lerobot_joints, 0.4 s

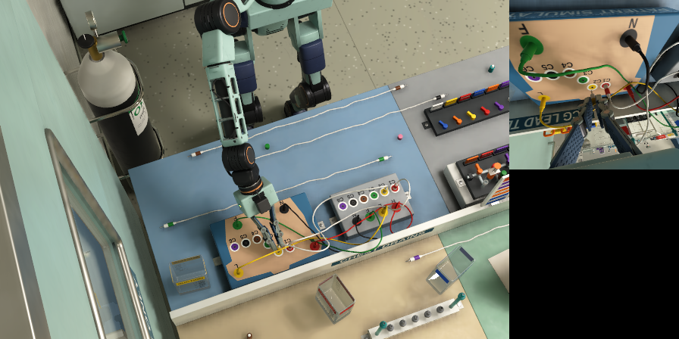R joints 48 64 39 69 -12 25 -41, 761 -245 945, 63 14 -77, -23 97 -1, 10. Torso joints 400. Base. Camera 1317 -436 2838, -38 10 -92, 31 95 -2
{"j1.pos": 47.6, "j2.pos": 63.8, "j3.pos": 38.8, "j4.pos": 69.0, "j5.pos": -12.2, "j6.pos": 24.5, "j7.pos": -40.7, "grip.pos": 7, "t1.pos": 400.1, "forward.pos": 0.0, "left.pos": 0.0, "turn_left.pos": 0.0}

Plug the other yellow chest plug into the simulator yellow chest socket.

{"j1.pos": 48.8, "j2.pos": 66.8, "j3.pos": 41.2, "j4.pos": 66.3, "j5.pos": -10.9, "j6.pos": 27.3, "j7.pos": -42.2, "grip.pos": 0, "t1.pos": 400.1, "forward.pos": 0.1, "left.pos": 0.0, "turn_left.pos": 0.0}
